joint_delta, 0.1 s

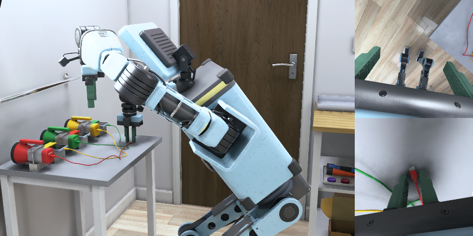R joints 130 94 -93 130 -91 90 -29, 366 -429 19, 1 0 -100, -91 42 -1, 21. L joints 163 23 -88 83 -58 109 -114, 491 106 322, 0 0 -100, 0 -100 0, 110. Torso joints 242. Base. Camera 381 1585 621, -11 -96 -24, -99 12 -1

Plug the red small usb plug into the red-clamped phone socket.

R492500495500492490499500 B500500500
